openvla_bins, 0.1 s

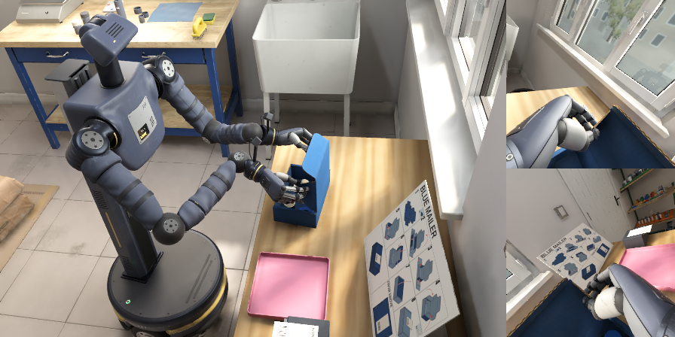R 158 60 1459, 95 13 28, 14 64 -76, 2, tips 17 41 123, 21 58 126, 4 56 125, -13 53 122, -28 53 109. L 211 -66 1600, 75 62 -24, -63 55 -54, 2, tips 17 -40 124, 21 -58 126, 4 -55 125, -13 -53 121, -27 -51 109. Base. Camera 1961, -9 -75 -65

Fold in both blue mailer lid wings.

128 128 128 128 128 128 0 128 128 128 128 128 128 128 128 128 128 128 128 128 128 128 128 128 128 128 128 128 0 128 128 128 128 128 128 128 128 128 128 128 128 128 128 128 128 128 128
